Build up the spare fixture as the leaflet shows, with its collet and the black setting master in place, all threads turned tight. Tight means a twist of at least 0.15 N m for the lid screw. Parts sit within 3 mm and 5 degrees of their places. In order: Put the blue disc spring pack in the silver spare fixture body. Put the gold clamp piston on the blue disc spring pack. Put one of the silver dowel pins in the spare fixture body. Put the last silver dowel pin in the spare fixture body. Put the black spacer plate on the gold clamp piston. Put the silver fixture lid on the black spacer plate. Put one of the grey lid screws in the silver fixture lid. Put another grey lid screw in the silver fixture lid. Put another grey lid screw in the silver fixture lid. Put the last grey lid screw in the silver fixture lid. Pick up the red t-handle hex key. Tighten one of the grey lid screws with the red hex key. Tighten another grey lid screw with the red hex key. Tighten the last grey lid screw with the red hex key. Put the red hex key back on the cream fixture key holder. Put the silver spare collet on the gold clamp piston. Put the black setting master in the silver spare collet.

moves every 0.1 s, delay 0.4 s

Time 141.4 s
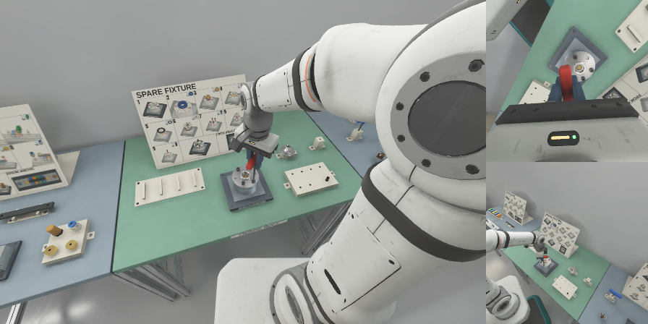C550 R507621347500600500411500546017e532515271

hold
R500499500500503500500
R500499500501522500500
R500499501501544499500
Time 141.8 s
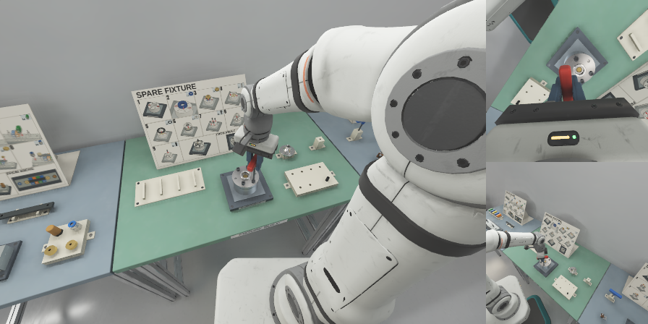C550 R507622347500600500409500542017e532515272

R499500501500554499500
R500500502500555499500
R500500501501555500500
R500500501501556500500
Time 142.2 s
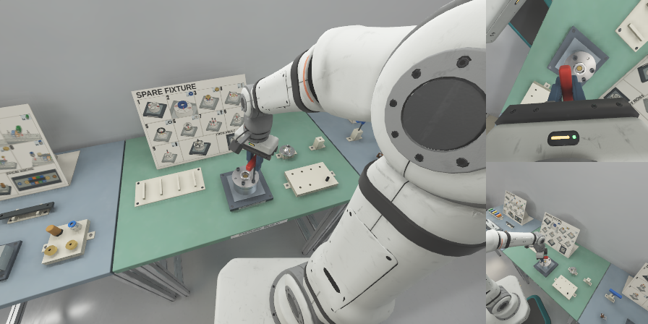C550 R507622347500600500421500561017e532515272

R500500501500556500500
R500500502500556499500
R500500501500556499500
R501500501500555500500
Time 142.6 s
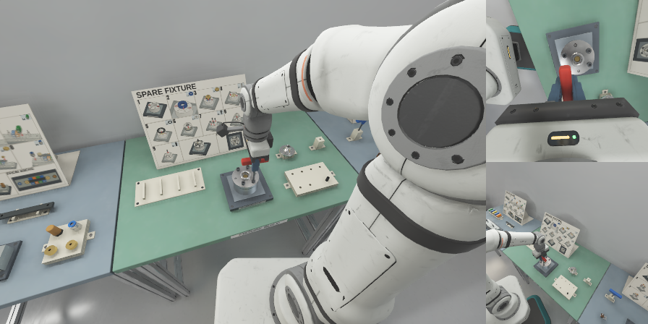C550 R507622347500600500490500600017e532515273

R501500501501555500500
R501500501501556500500
R501500501500556499500
R501500501500556500500
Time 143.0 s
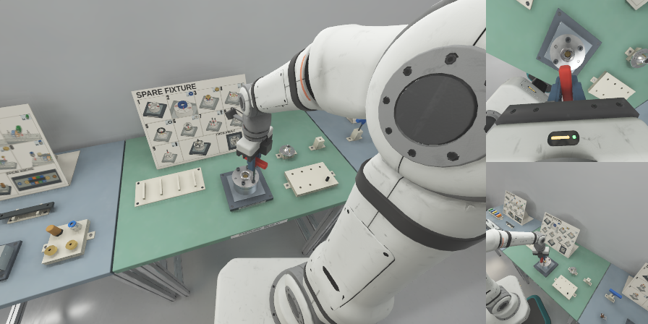C550 R507622348500600500566500575017e532515273

R501500501501556500500
R501500500501555500500
R501500500501555500500
R501500500500554500500
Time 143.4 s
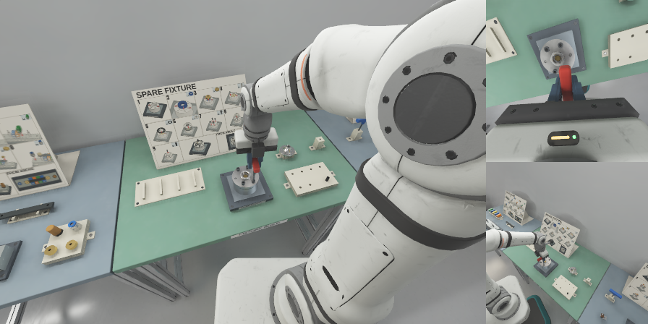C550 R507622348500600500600500502017e532515274

R501500500500543500500
R500500500500531499500
R500500500501526499500
R500500500501524500500
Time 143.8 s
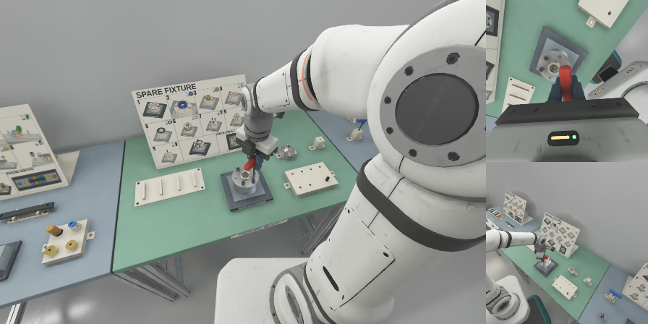C550 R508622348500600500570500429017e532515273

R500500500501524500500
R500500500500525500500
R500500500500525500500
R500500500500524500500
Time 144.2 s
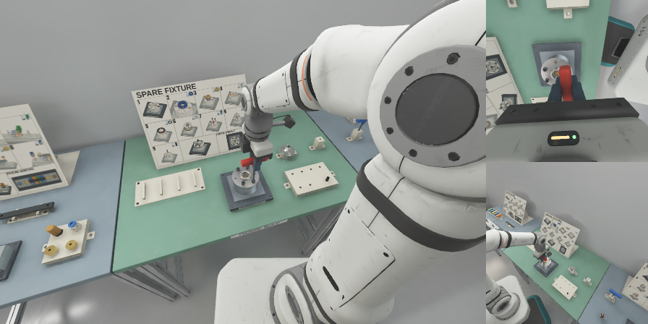C550 R508622347500600500530500405017e532515273

R500500500500492500500
hold
hold
hold
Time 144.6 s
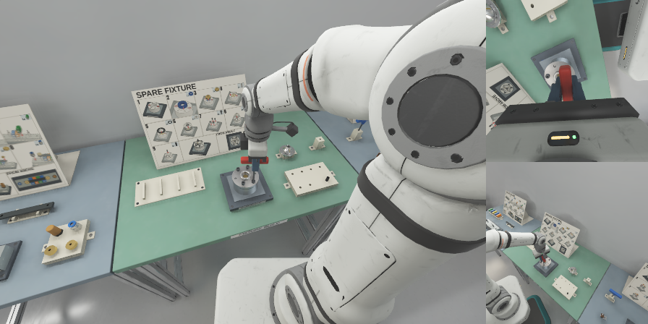C550 R508622347500600500495500400017e532515273

hold
R500491500
R500484500500496500500
R498487501500475500500
R496496503500453500500
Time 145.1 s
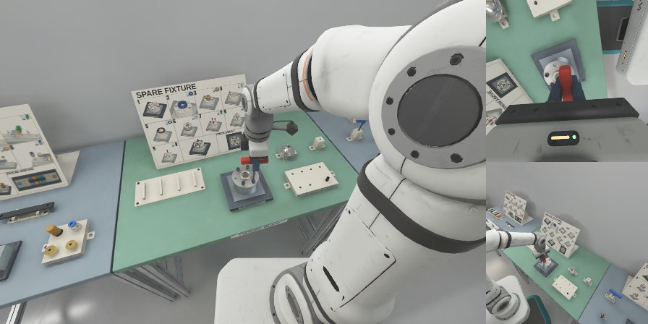C550 R508623347500600500506500400017e532515273

R494499507500443500500
R492499508500441500500
R489498509500440500500
R487498511500440501500
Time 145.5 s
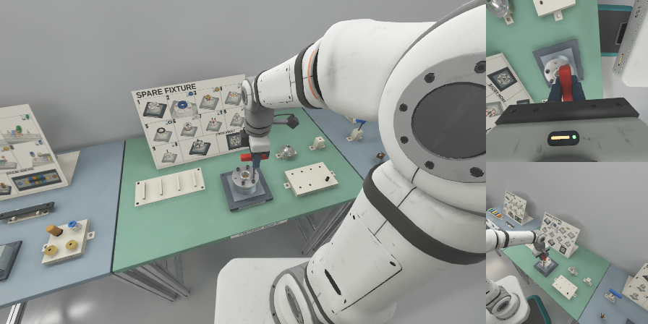C550 R507618348500600500521500402017e533515271

R486498512500440501500
R486498512500440500500
R487498511500440500500
R487498510500441500500
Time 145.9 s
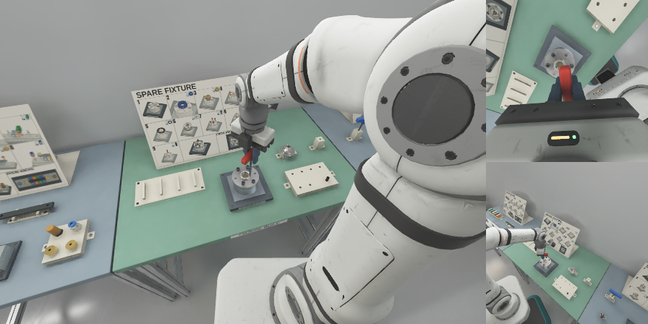C550 R504618351500600500588500452017e531515274

R489498509500441501500
R491498508500440501500
R493498506500440500500
R495499503500440500500
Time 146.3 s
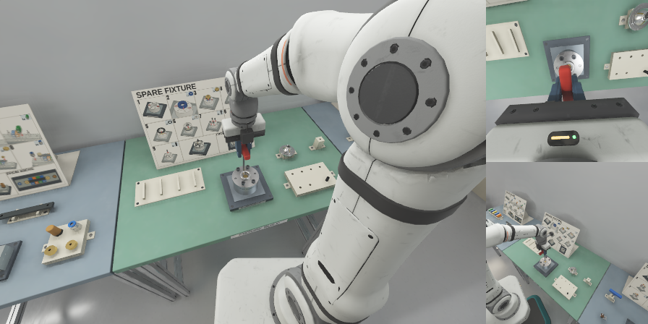C550 R498617356500600500592500538017e529516280

R498500500500440500500
R500500499500440501500
R501499499500440501500
R501499499500440500500
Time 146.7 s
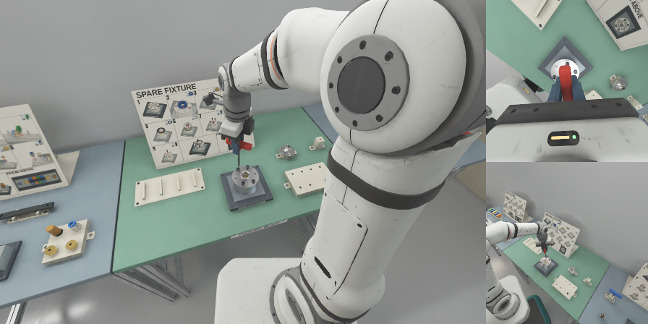C550 R494616359500600500530500595017e527517283

R501500499500440500500
R501500500500444501500
R501500500500465501500
R500499500500487500500
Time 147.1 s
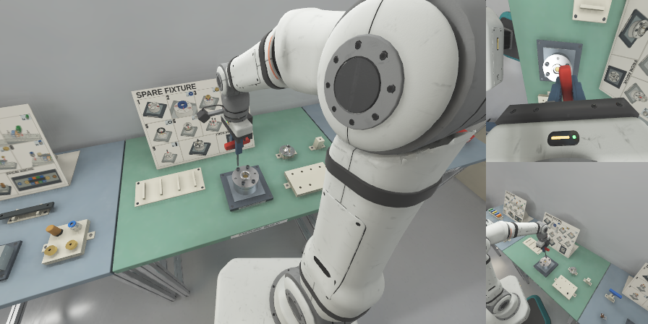C550 R494616359500600500445500583017e526517283

hold
hold
R500505500
R500509500
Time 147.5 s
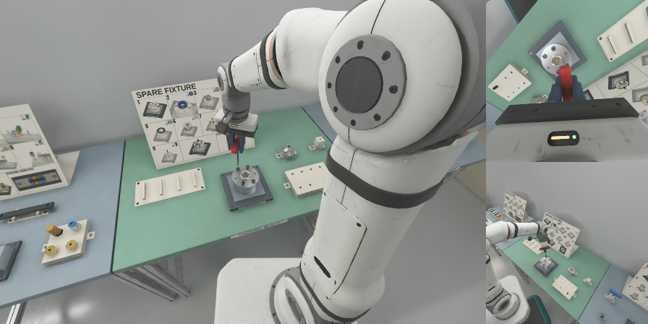C550 R494616359500600500403500525017e527517283

R500510500
R500507500
R501506500
R500505500
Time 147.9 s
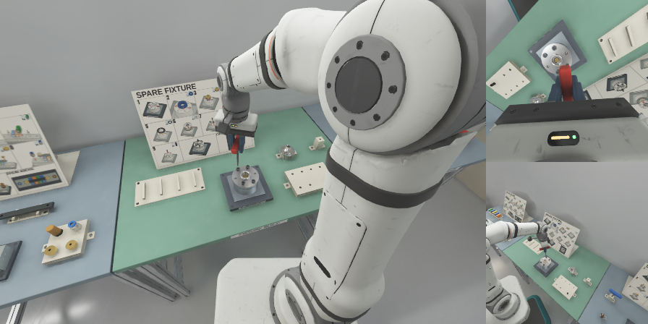C550 R494617359500600500403500523017e526517284

R500503500
hold
hold
R500499500500523500500
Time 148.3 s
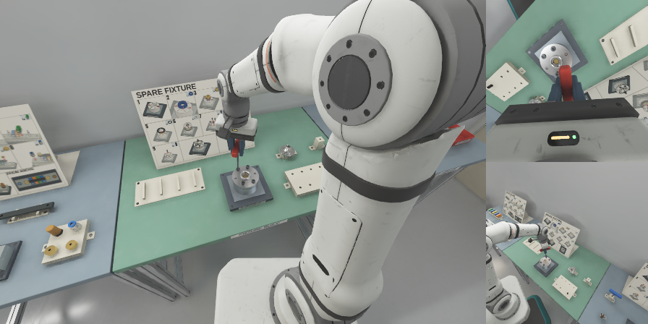C550 R494620359500600500403500523017e526517285

R500500500500546500500
R499500500500555500500
R499500500500556499500
R499500501500557499500
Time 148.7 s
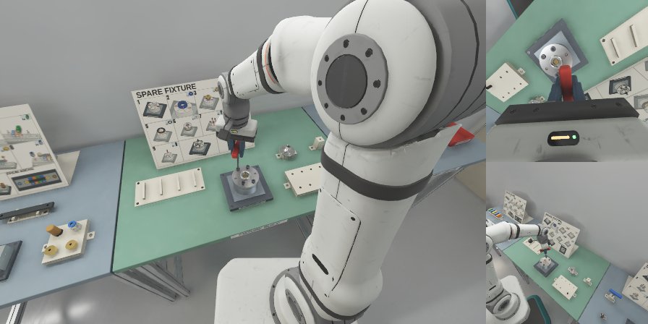C550 R494621359500600500403500523017e526517285

R500500501500557500500
R500500501500556500500
R500500501500556500500
R500500501500557499500
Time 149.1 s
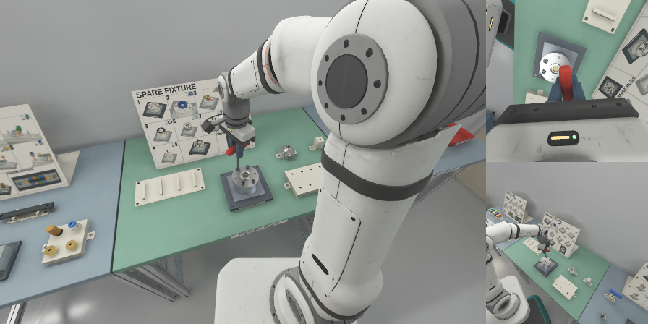C550 R494621359500600500443500582017e526517285

R501500501500557499500
R501500500500557500500
R501500500500557500500
R501500500500556499500
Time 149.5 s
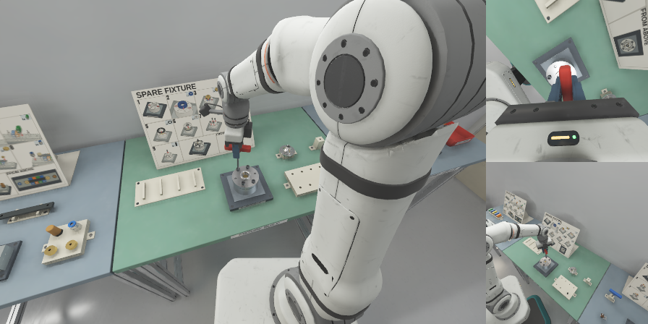C550 R494621360500600500523500597017e525517286

R501500500500556499500
R501500500500557500500
R501500500500557500500
R501500500500557500500
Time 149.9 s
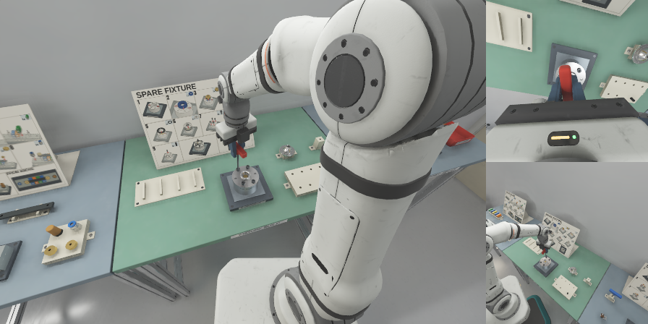C550 R494621360500600500588500548017e525517286

R501500499500557500500
R501500499500557500500
R501500499500556500500
R500500499500556499500
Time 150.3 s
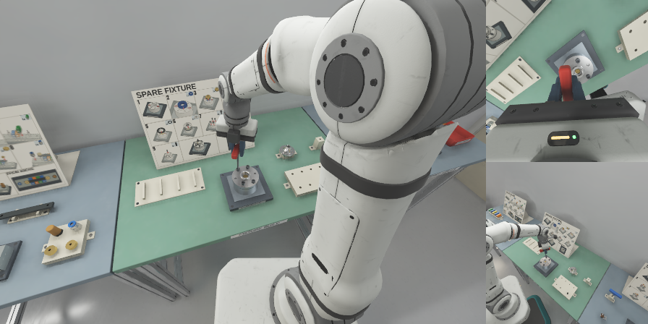C550 R494621360500600500594500467017e525517286

R500500499500557499500
R500500499500557500500
R500500499500557500500
R500500499500557500500
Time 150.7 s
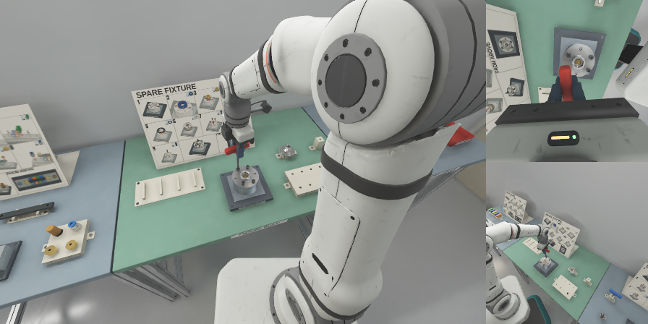C550 R495621360500600500539500408017e526517286

R499499499500553499500
R500496499500533500500
R500493500500508500500
R500494500500477500500
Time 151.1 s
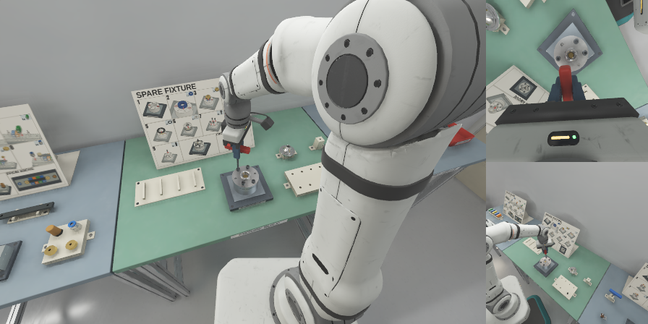C550 R494621359500600500457500410017e526517285

R500498501500453500500
R500500501500442500500
R501500501500440501500
R500500501500440501500
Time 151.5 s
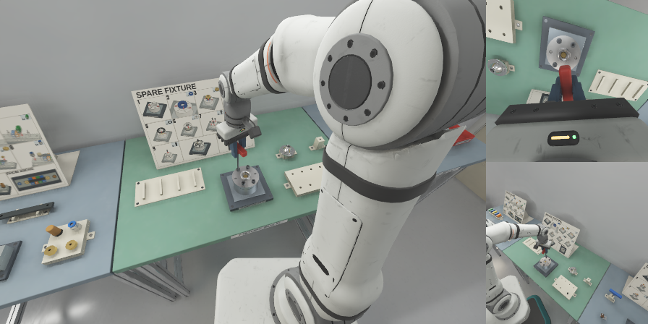C550 R494620359500600500420500440017e526517285

R500500501500440500500
R500499501500440500500
R499499500499440500500
R499500500499440500500
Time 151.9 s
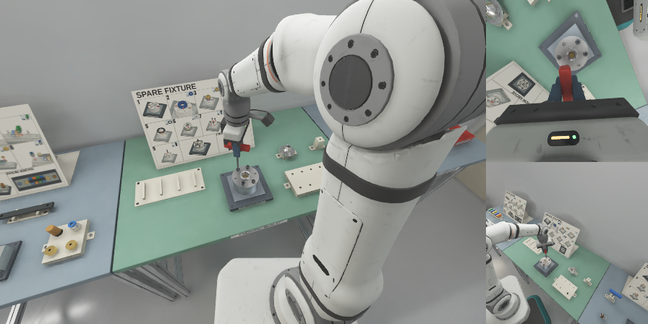C550 R495620360500600500485500401017e526517285

R499500500500439500500
R499500500500439501500
R499500500500440501500
R499500500500440500500
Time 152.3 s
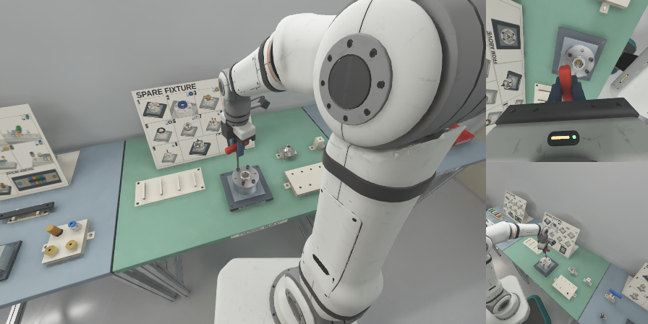C550 R494620360500600500567500425017e526517285

R500499500500439500500
R500499499500439500500
R500500499500440500500
R499500499500440500500
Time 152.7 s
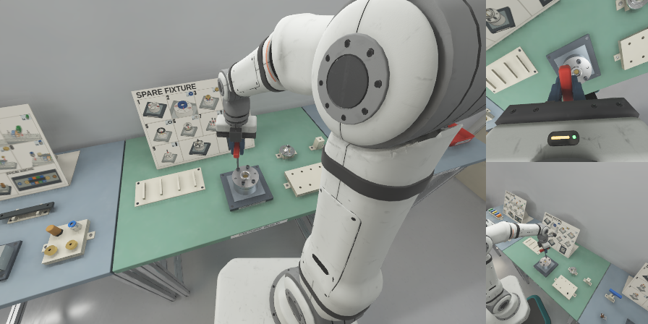C550 R494620360500600500600500505017e526517285

R499500499500439500500
R500500499500439500500
R501499499500440501500
R501499499500440501500
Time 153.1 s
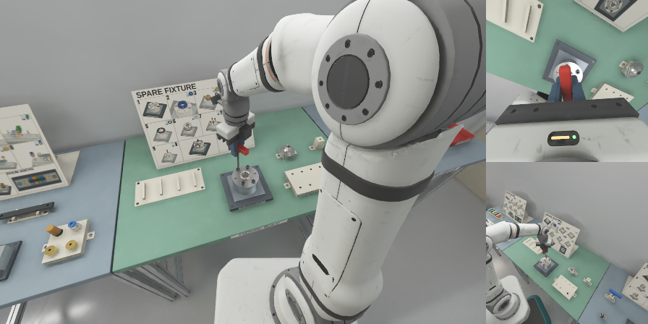C550 R494620360500600500558500581017e526517285

R501500499500440500500
R500500499500441500500
R500500500500447500500
R501502500500467500500
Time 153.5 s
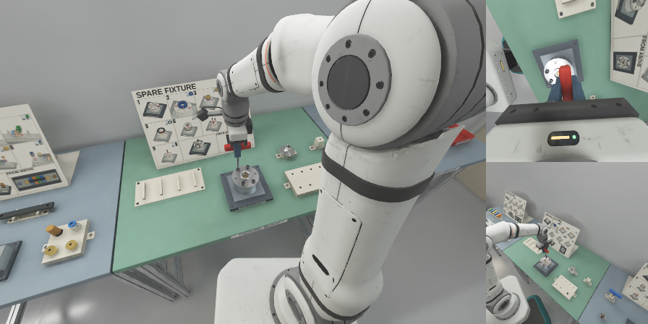C550 R494620359500600500473500596017e526517285

R500505500500488500500
R500505500
R500502500500500500500
hold
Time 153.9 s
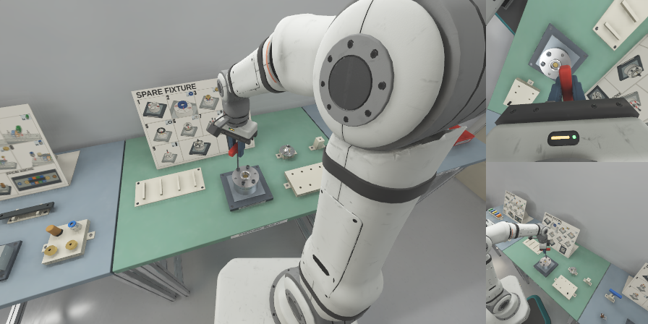C550 R494620359500600500410500544017e526517285

hold
R500499500500524500500
R500499500500549500500
R500499500500559500500
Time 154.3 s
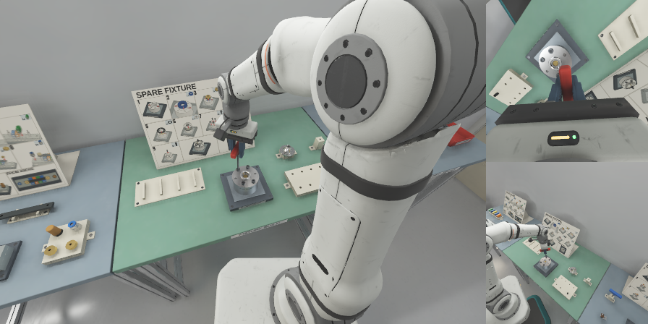C550 R494622359500600500406500534017e526517285

R500499501500560499500
R500499501500560499500
R500499501500560499500
R500499501500560499500
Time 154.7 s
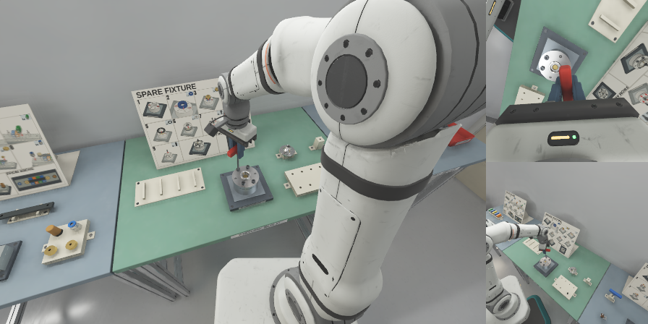C550 R494622359500600500431500572017e526517285

R500499501500560499500
R501499500500560500500
R501499500500560500500
R501499500500560500500
